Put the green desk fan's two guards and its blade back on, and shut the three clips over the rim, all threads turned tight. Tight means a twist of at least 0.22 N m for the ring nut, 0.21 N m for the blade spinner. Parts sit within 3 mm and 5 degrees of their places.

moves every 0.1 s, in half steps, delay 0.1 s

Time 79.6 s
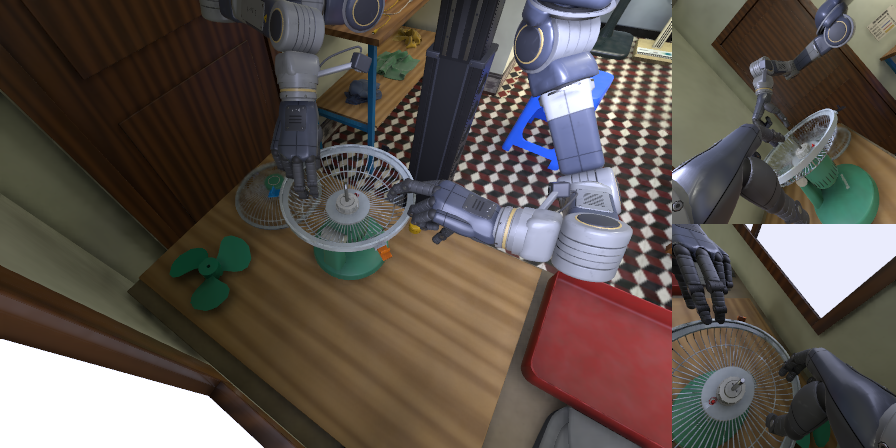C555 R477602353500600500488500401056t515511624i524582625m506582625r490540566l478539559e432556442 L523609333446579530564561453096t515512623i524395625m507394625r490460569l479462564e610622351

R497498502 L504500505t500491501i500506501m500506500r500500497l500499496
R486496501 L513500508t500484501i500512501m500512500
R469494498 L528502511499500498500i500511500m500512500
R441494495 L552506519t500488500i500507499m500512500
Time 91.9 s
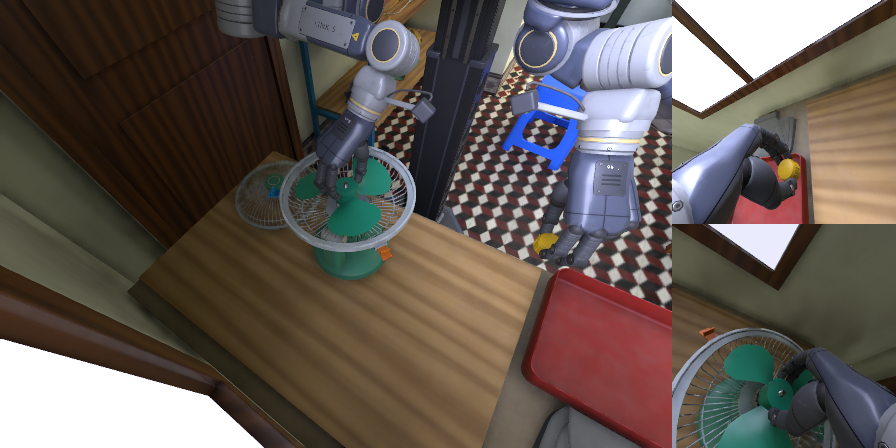C555 R492609353500600500418500442040t515519624i524575625m506574625r490543556l478542551e450552413 L566599311500600500514500599023t515473624i524435625m506435625r490457556l478458551e638586347

R500504503
R500502503
hold
L500498503
hold
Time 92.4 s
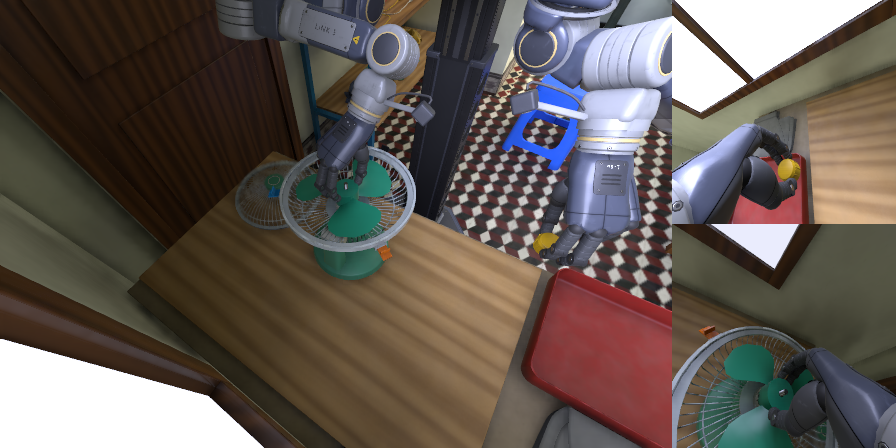C555 R492610353500600500418500442040t515519624i524574625m506574625r490543556l478542551e450552413 L566599311500600500514500599023t515473624i524435625m506435625r490457556l478458551e638586347

R500498503
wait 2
Lt502479494i498512496
hold
R500500503t501512498i499494499m500495499 Lt503475492i498515495m500512495
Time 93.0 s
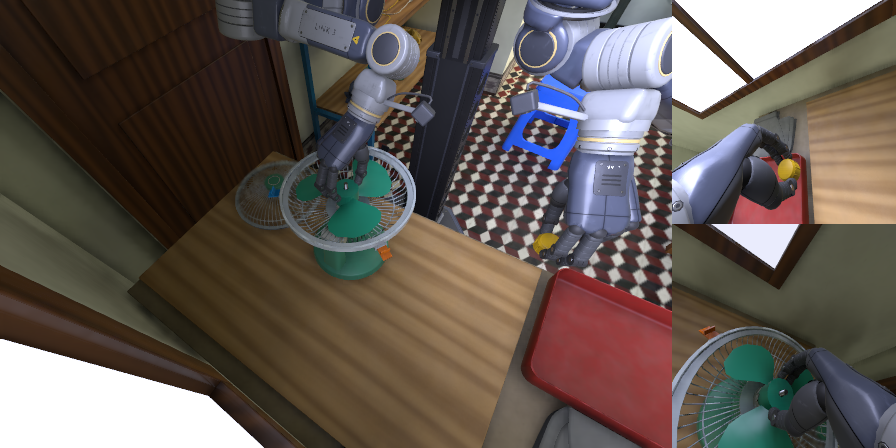C555 R492610353500600500418500442040t515519624i524575625m506574625r490543556l478542551e450552413 L566599311500600500514500599023t515473624i523435625m506435625r490457556l478458551e638586347

Rt499500500i500499500m500499500 Lt503474491m500513495
Rt500499500i500502500m500501500
Rt500498500i500503500m500503500
Rt500497500i500504500m500504500
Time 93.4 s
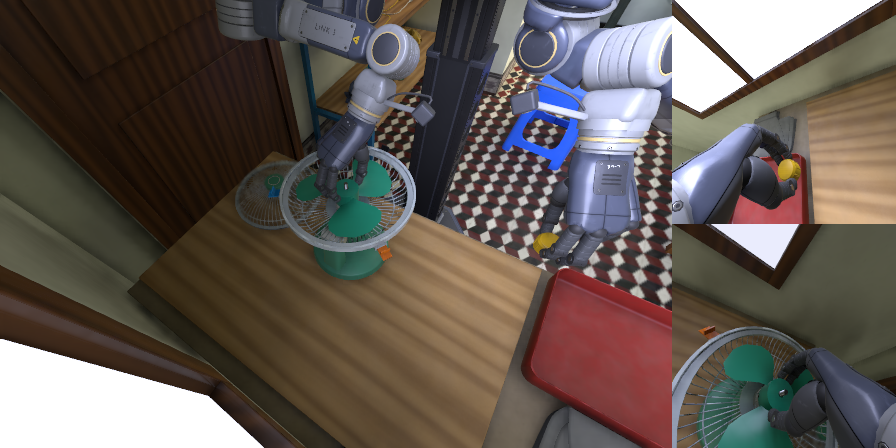C555 R492610353500600500418500442044t515517624i524576625m506576625r490543556l478542551e450552413 L566599311500600500514500599023t515473624i524435625m506435625r490457556l478458551e638586347

Rt500493500i500506500m500507500r500499502l500499501
R498500504m500506500r500496503l501498505
Rt500496500i500503500m500503500r500499505l500498503 Lt503476492i498514495m500512495
Rt500499500r500499504l501498505
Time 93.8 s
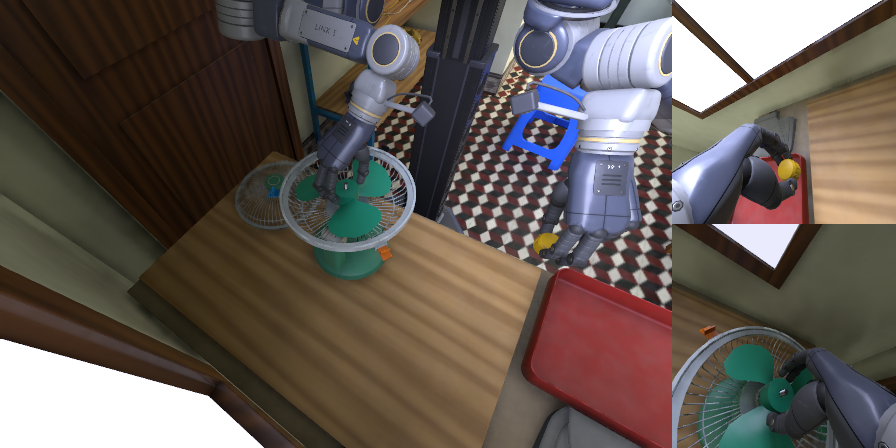C555 R492610353500600500418500442056t515511624i524582625m506582625r490541558l478541554e449552413 L566599311500600500514500599023t515473624i524435625m506435625r490457556l478458551e638586347

Rr500501505l500499504 Lt503477493i498513496m499511496
Rr500499505l501499504
Rl500500502
Rr500500502l500500502
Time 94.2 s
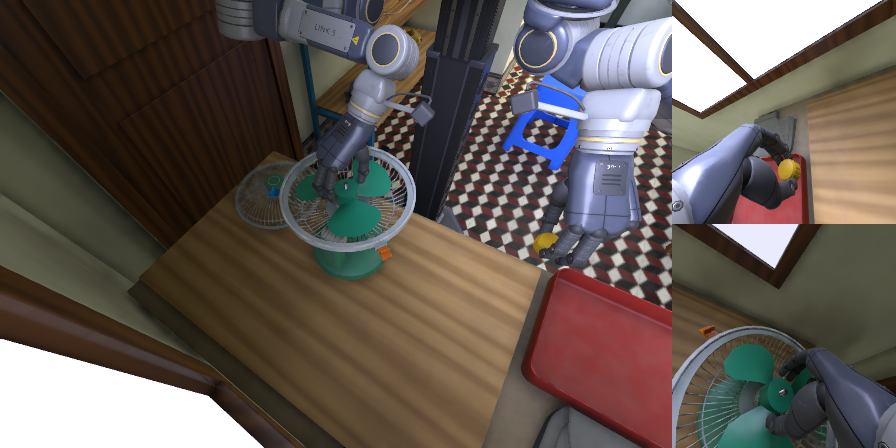C555 R492610353500600500418500442057t515511624i524582625m506582625r490540564l479539558e449552413 L566599311500600500514500599023t515473624i524435625m506435625r490457556l478458551e638586347

Rr500500501l500500501
R500494503
R500488503 Lt502478493i498512496m500510496
R499480506500496500500t500509500i500492500m500492500 L493498508e500490497
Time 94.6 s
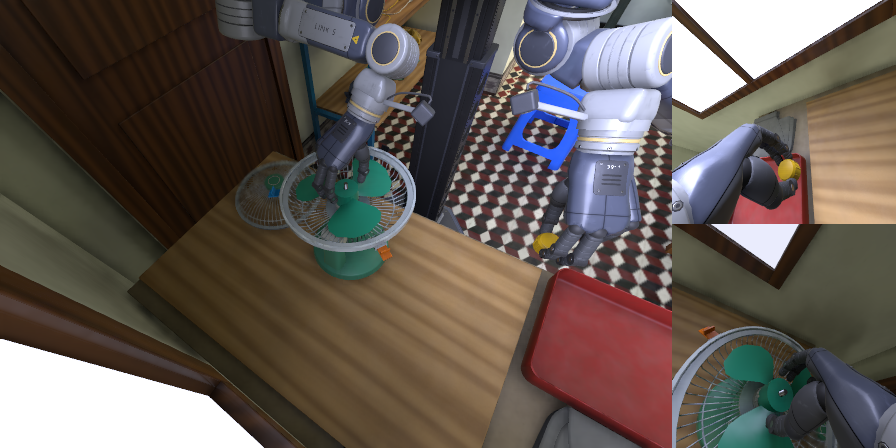C555 R492609353500600500418500442057t515511624i524582625m506582625r490540566l478539560e450552413 L566599311500600500514500599023t515473624i524435625m506435625r490457556l478458551e638586347

R499472508497488502500t500512500i500488500m500488500 L484496512e500472493
R493466518493476508500t500512500i500488500m500488500 L463496520e492448483
R486466528488462511500t501500500i500499500m500499500 L436496531t503476493i498513496m500511496e474420469
R477470540484450512500t501507499i500496499m500496499r500500499l501500499 L411496542e450394460
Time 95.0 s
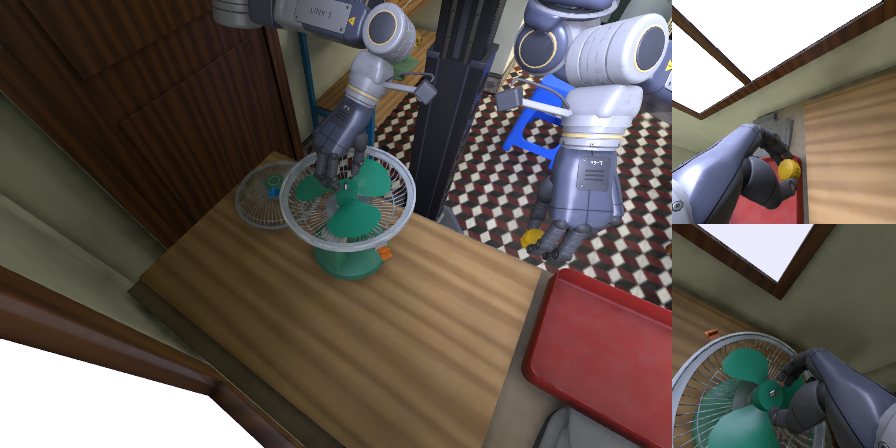C555 R491602355496600494430493429034t515522625i524571626m506571625r490540566l478539560e445548420 L558599315500600500514500599023t515473624i524435625m506435625r490457556l478458551e636575343

R471476552480444513500t500502500i500497500m500497500r500500501l501500500e430528603 L398496547500496500500e417404450
R465484559477440512500t500504500e425556634 L391496552500492500500e385438444
R461492562476438511500t500503500i500499500m500499500r500500501e434568672 L390500553500490500500t502478493m500510496e366464448
R460498560476438508500t501515497i499493499m500493498r500500498l500500498e456596694 L394500552500488503500e366464465
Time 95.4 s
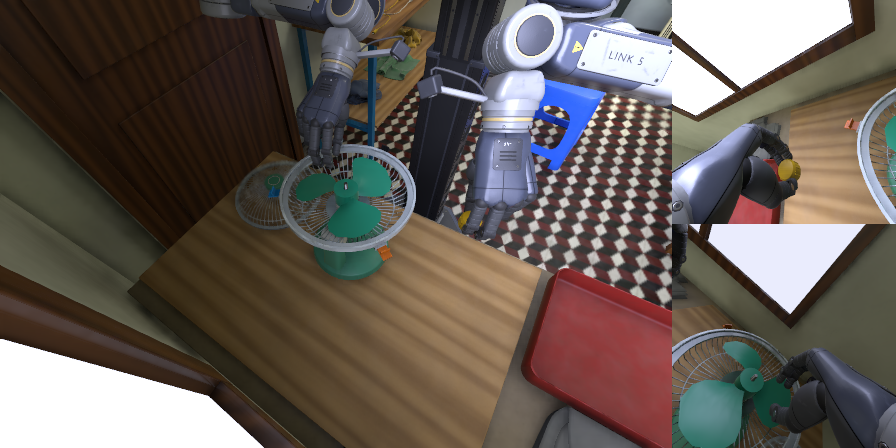C555 R483599366493597475470474408028t515525624i524568625m506568625r490540566l479539560e430557450 L535599325501600500509500600023t515473624i524435625m507435625r490457556l478458551e612559332

R461504557478442504500t500504499i500498499m500498499r500500499l499500500e488624700 L404500555500488503500t502479494i498512496e372456483
R463506548478448501500t499498500i500501500m500500501l500500501 L415500554498490501500t502480494e383456498
R469506536480456500500i501503501r500500501l500500501 L431500545500492500500e405464507
R474508525483464498500 L445502536501494502500e424470512
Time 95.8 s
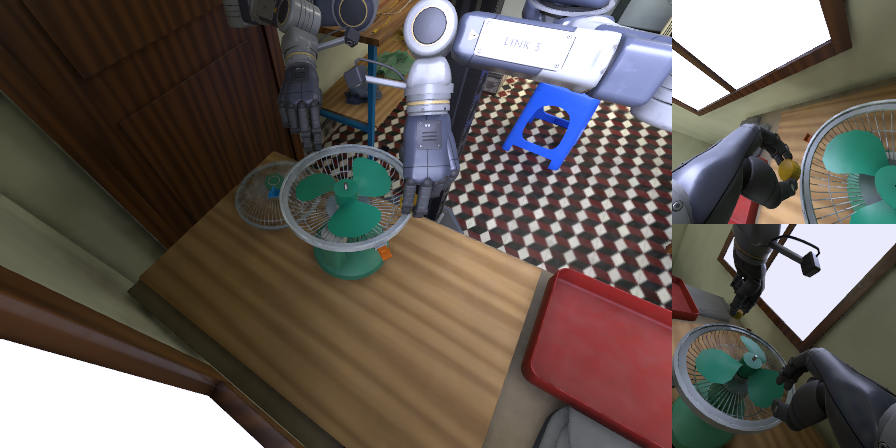C555 R476600376504591459507459409024t515528624i524567625m506567625r490540565l479539560e433577488 L515599337500600500501500600023t515474624i524435625m507435625r490457556l478458551e587550331

R474508519486468498500m500501500e536546571 L452502533501496502500e434478515
R472510519486468498500e537590540 L452502533501496502500
R472510519485462496500e541630512 L450502537500494500500t503479493
R474510519484458495500e542630486 L449502538500494500500
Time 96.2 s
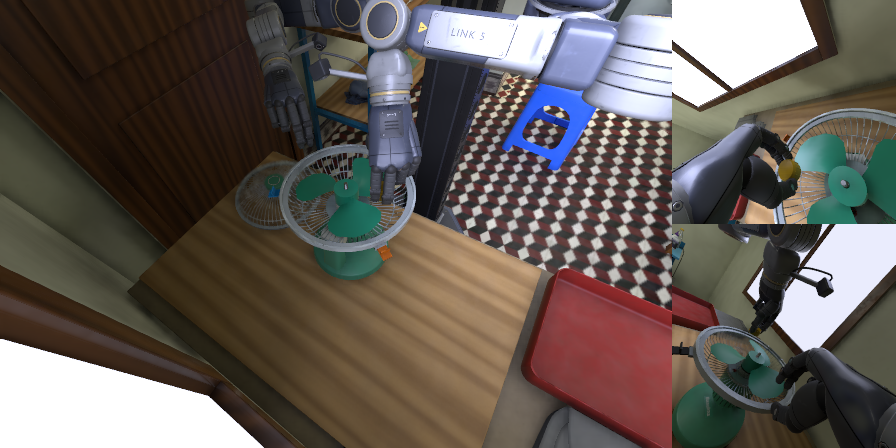C555 R470602380516587453525450417026t515526624i524567626m506567625r490540566l479539560e439588498 L506600343500600500498500600023t515474624i524435625m507435625r490457556l478458551e576547333

R479512518482456493500 L450502537498494501500
R484516512482456493500 L453502538498492501500t503476492i497513495m499511495
R494520502485462494500 L464502532501492502500t503474491i497514495m499512495
R506526491492474496500 L478500521501494502500t503473491e469494518
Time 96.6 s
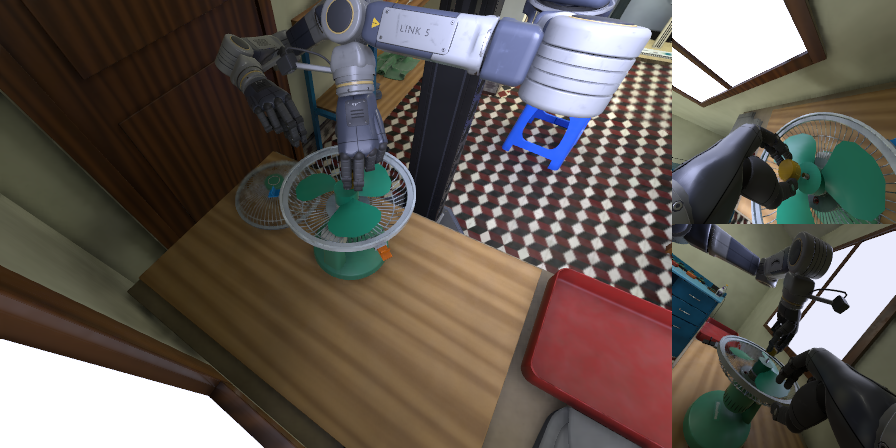C555 R466604383537578450545438436026t515526624i524567626m506567625r490540566l479539560e447611493 L494600351500600499492501600023t516474624i523435625m506435625r490457556l478458551e560548338

R515530484496486498500t500504501i500494500m500495500 L491500512e485486514
R520528483
R518522487t500504500i500494500m500495500
R513516490t500506500i500494500m500495500 Lt502474491
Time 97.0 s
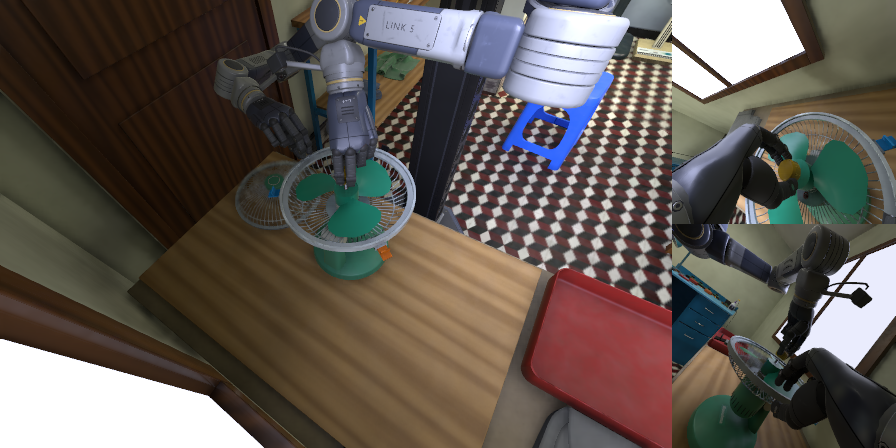C555 R469611379543576451550435443017t515530625i524561626m506563626r490540566l479539560e448617487 L492601353499600500490500599023t516474624i523435625m506435625r490457556l478458551e556547340

R508508494t500506500i500494500m500495500 L503498500500500500500
Ri500493500m500495500
Rt500505499i499499499m500494499
R501500502t500506500m500500499
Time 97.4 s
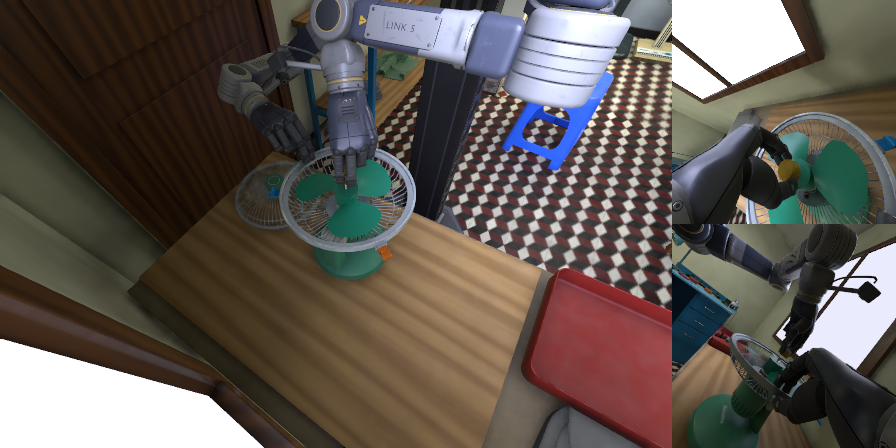C555 R470612378543576451550435442007t515536625i525558627m506558626r490540566l479539560e448617486 L492601353499600500490500599023t515474624i523435625m506435625r490457556l478458551e556547340

hold
Rt501503499i499494499m500496499
Rt502512495i498488497m500489496r500501498l500500498
Rt503521489i497483494m499484493r500500497l501500497
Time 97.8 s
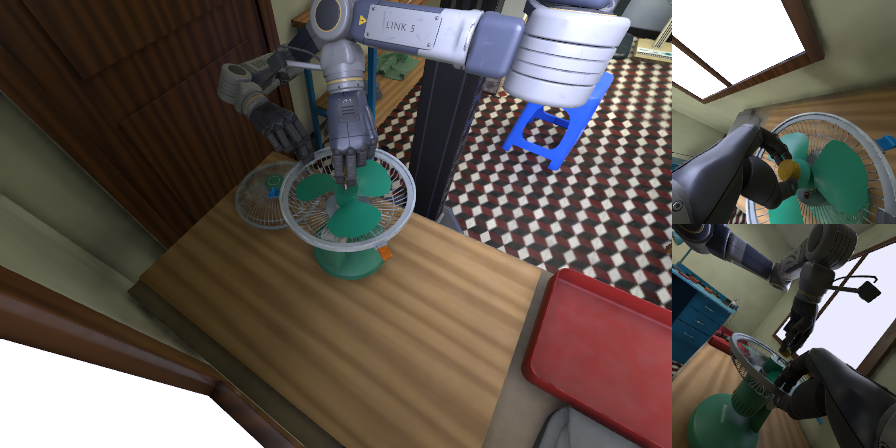C555 R470612378543576451550435442004t515539624i524558626m506558626r490540566l479539559e448617486 L492601353499600500490500599023t515474624i523435625m506435625r490457556l478458551e556547340

Rt503524488i497483493m499484492
Rt503524489i497483493m499484492r500500497l501501497 L504500499
Rr500500497
Rt503522490l500500498 Lt502475492i499513496m500511496
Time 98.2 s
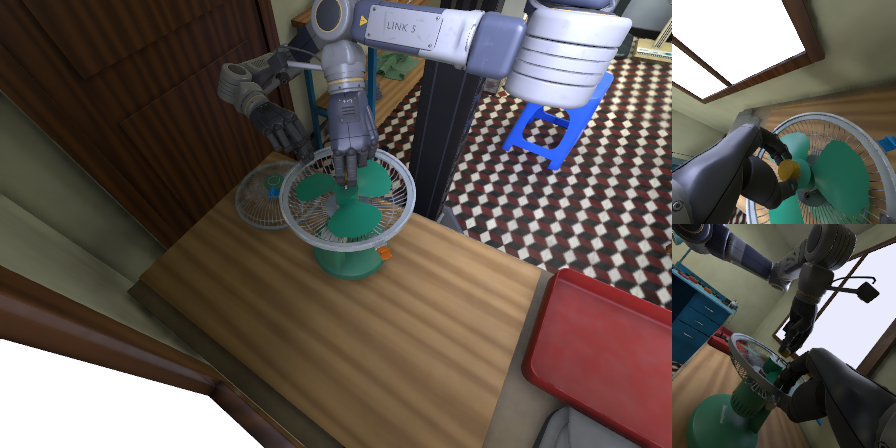C555 R470612378542576451550435442000t516541623i525556626m510557625r490540562l479540555e448617486 L492601353499600500490500599023t515474624i523435625m506435625r490457556l478458551e556547340

Rr500500497l500500498 L503498500
hold
Rr500501497l500501498
L503500500t502477493
Lm499511496
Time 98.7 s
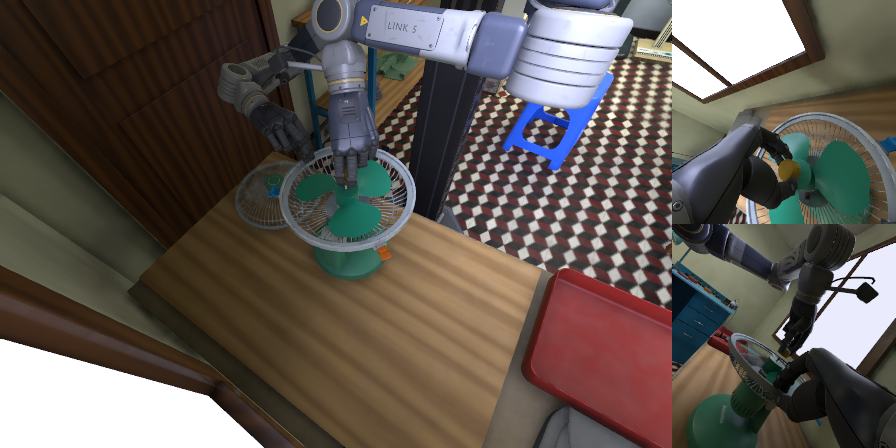C555 R470612378542576451550435442000t516541623i526556626m510556625r490541558l479540553e448617486 L492601353499600500490500599023t515473624i524435625m507435625r490457556l478458551e556547340

Rm495484492r499501498l500501498 L503504500i498512496
L501506502m499510496
L501510502
Rt504522490i495484493m499485492r500502499 L502512499500498500500
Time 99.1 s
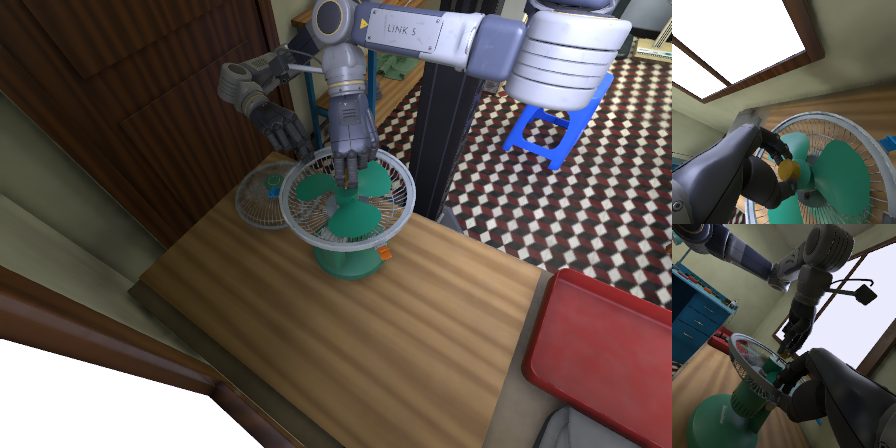C555 R470612378542576451550435442000t515541623i525556626m506557626r490542556l478541551e448617486 L492602353499600500490500599023t515473624i524435625m506435625r490457556l478458551e556547340

L502512499
L503512500
Rm496484491 L503508500
L503504500
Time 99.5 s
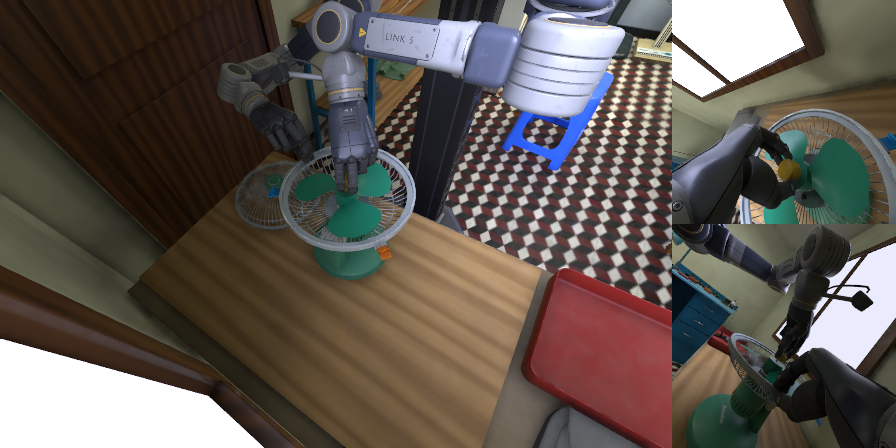C555 R470612378542576451550435442000t516541623i524556626m509556626r490543556l478541551e448617486 L492605353499600500489500599023t515473624i524435625m506435625r490457556l478458551e556549340

hold
hold
hold
L503500500500542500500e536490485
L503500500500584500500
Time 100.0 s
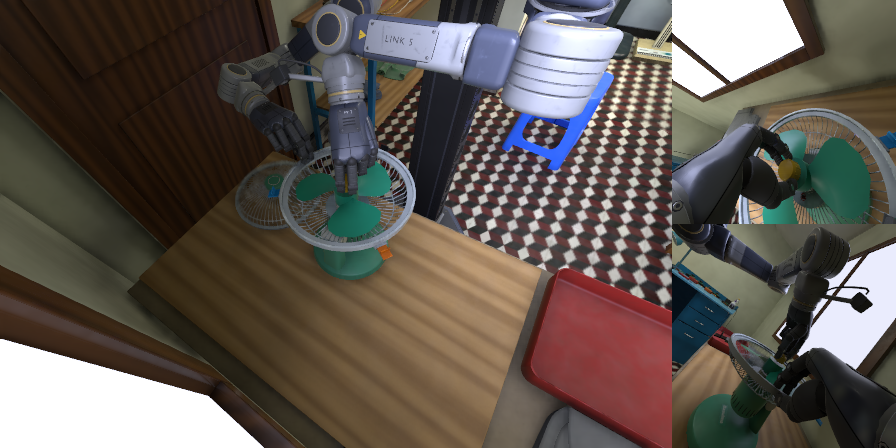C555 R470612378542576451550435442000t515541623i524556626m505557626r490543556l478541551e448617486 L492605353500600500493500600023t515473624i524435625m506435625r490457556l478458551e558548338

L506500501500598500500
L503500500500600500500e596518465
L503500500500600500500
L504500502500600500500e592542476
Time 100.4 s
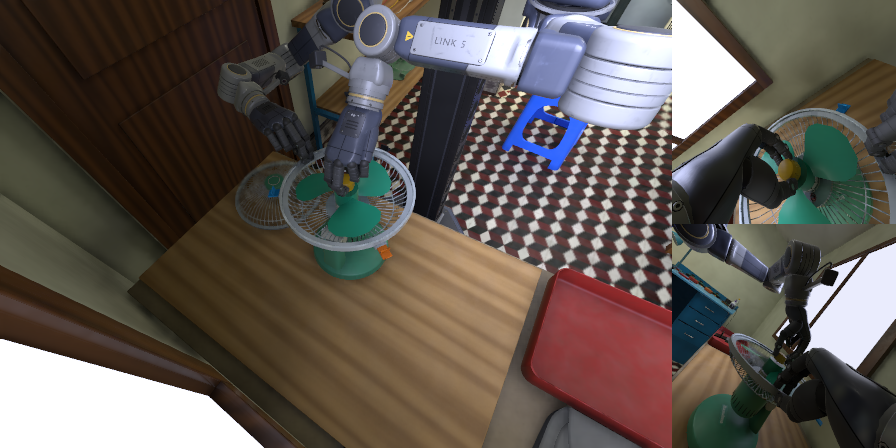C555 R470612378542576451550435442000t515541623i524556626m505557626r490543556l478541551e448617486 L492605353500600500563500578023t516473624i524435625m506435625r490457556l478458551e578552331

L503500500500594500500e580544483
L503500500500590500500e560538490
L503500500500588500500
L503500500501586502500
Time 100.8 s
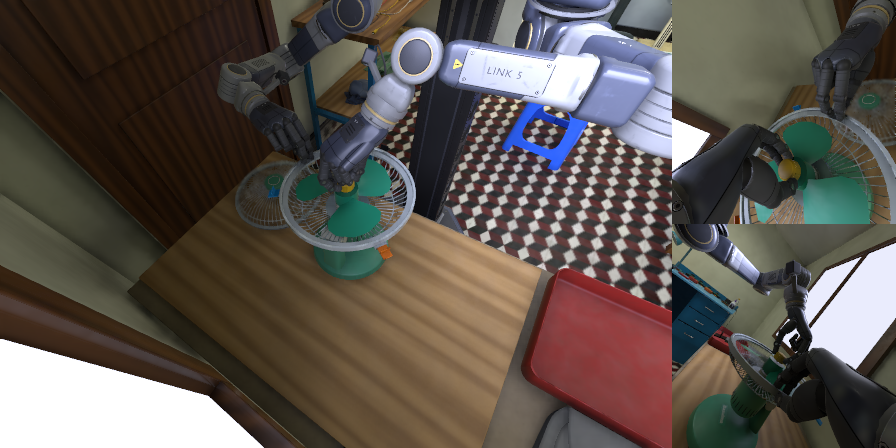C555 R470612378542576451550435442000t515541623i524556626m505557626r490543556l478541551e448617486 L492605353500600499598500519023t516473624i524435625m506435625r490457556l478458551e591561328

L503500500503588500500
L503500500500592500500e471556494
L503500500499596498500
L503500500499598498500
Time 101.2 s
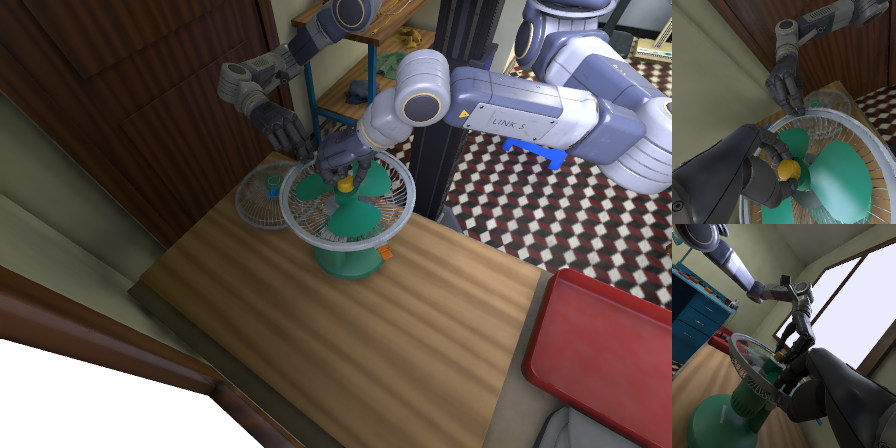C555 R470612378542576451550435442000t515541623i524556626m505557626r490543556l478541551e448617486 L492605353499600500592500461023t516473624i524435625m506435625r490457556l478458551e590571327

L503500500500600500500e422510509
Rt504521491m500484491 L503500500498600501500e415486514
L503500500497600500500
L503500500497600500500e402480529
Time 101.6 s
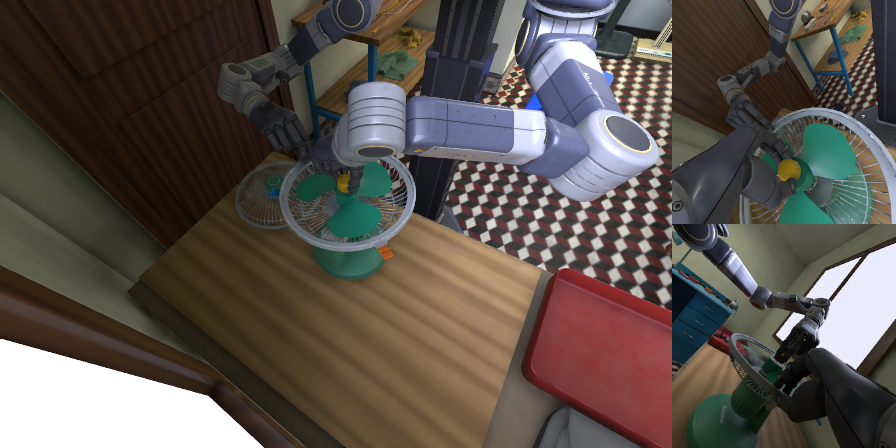C555 R470612378542576451550435442000t514541623i524556626m504556626r490543556l478541551e448617486 L492605353499600500532500405023t516473624i524435625m506435625r490457556l478458551e568573331

L503500500499584498500t500486497i498508498m500507498
L503500500499546498500t500498500i500501500m500501500
L503500500500510500500t500501500i500499500m500499500
L503500500500484500500t500502500i500497500m500497500
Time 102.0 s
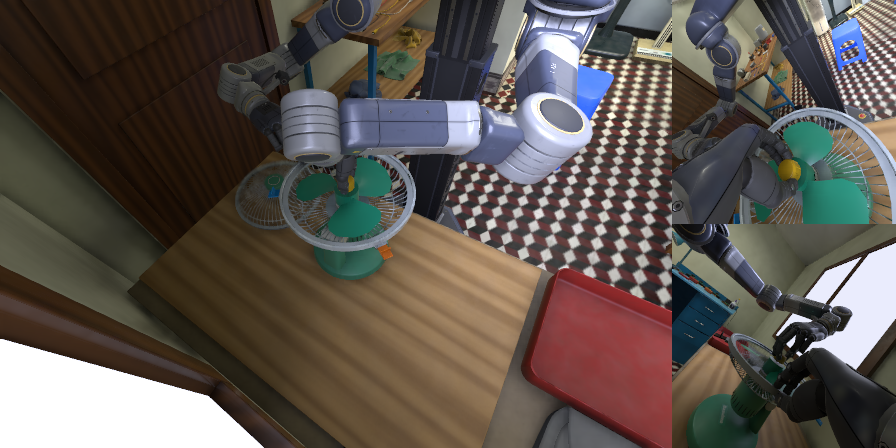C555 R470612378542576451550435443000t514541623i524556626m504556626r490543556l478541551e448617486 L492605353500600500484500401025t516475625i524434625m506435625r490457556l478458551e557571335

L501500502499460498500t500503500i500496500m500496500e535506484
L501500502499426498500t500503500i500495500m500495500r500501501l500501501
L503498500498402501500r500501502e594510469
L503498500500392503500r500501505l500501504
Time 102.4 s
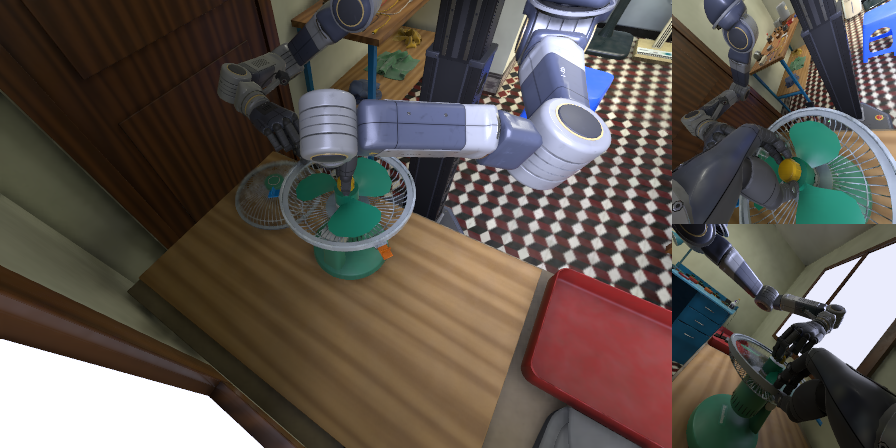C555 R470612378543576451550435442000t514541623i524556626m504556626r490543556l478541551e448617486 L492606353501600499525499403033t515478625i524429625m506430625r490458556l478459551e571573330

L504498502501392502500r500501504l501503505e598492481
L502496503501394502500r500501507l501502506
L501496502500398503500l500500503e572446499
L501498502500406503500r500501505l500499503e552424506
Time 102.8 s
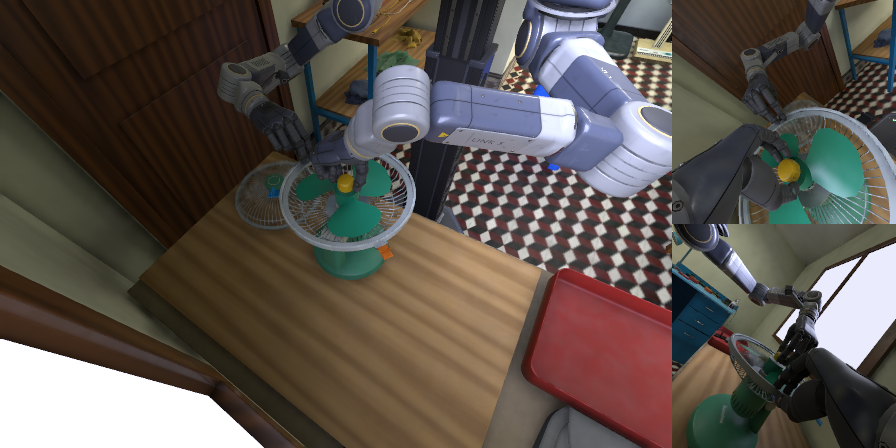C555 R470612378542576451550435442000t514541623i524556626m504556625r490543556l478541551e448617486 L492605353501600499587499451035t515479625i524428625m506428625r490459563l479461557e589567328

L501500502501414502500m501500500r500500502l500500502
L501500502501418502500
L501498502501416502500e479464508
L501498504501414502500e460488503
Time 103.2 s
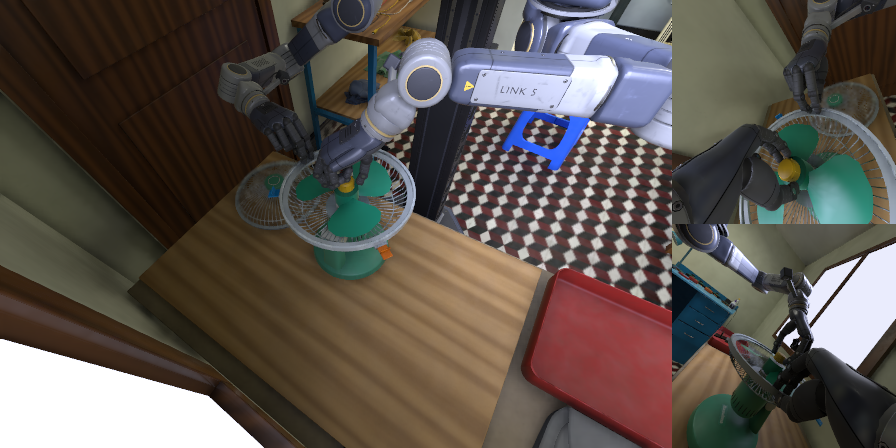C555 R470612378542576451550435442000t514541623i524556626m504556625r490543556l478541551e448617486 L492605353501600499599499514035t515479625i524428625m507428625r490460566l478461559e591553330

Rt503521491i496483493 L500498503501410502500
L500498500500404500500
L500498500500398500500e402460529
L500498500500392500500
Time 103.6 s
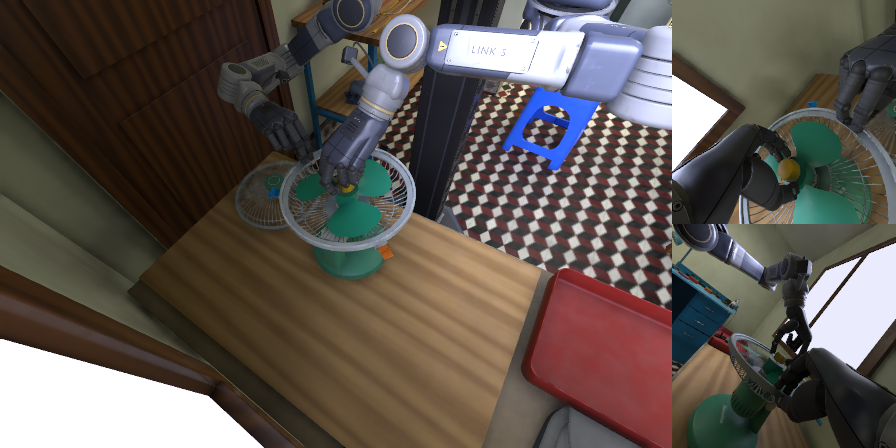C555 R470612378542576451550435442000t513541623i522555626m504556625r490543556l478541551e448617486 L492605353500600500574500568035t515479625i524428625m507428625r490460566l478461559e581548332

L501498502500390500500e393484541
L502498503500394500500
L502498503500428500500
L504502502500470497500
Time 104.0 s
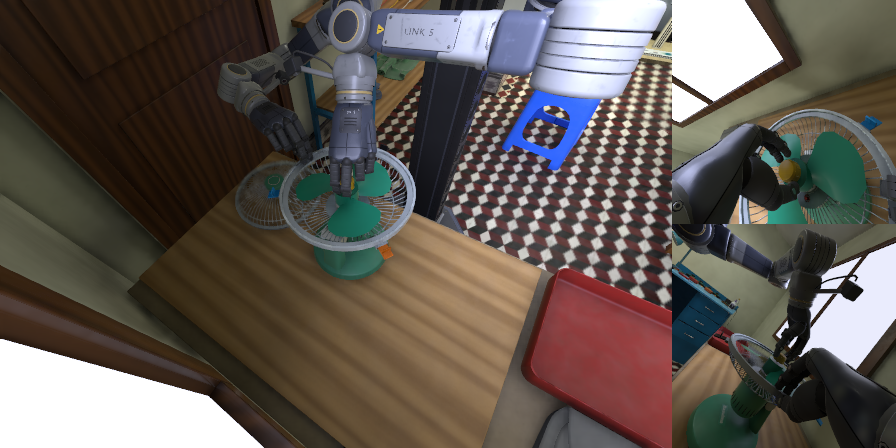C555 R470612378542576451550435442000t513541623i522555626m504556626r490543556l478541551e448617486 L492605353499600500496500600035t515479625i524428625m507428625r490460566l478461559e557545341

hold
Lt500497500i500502500m500503500
Lt500494500i500504500m500505500
Li500504500m500505500
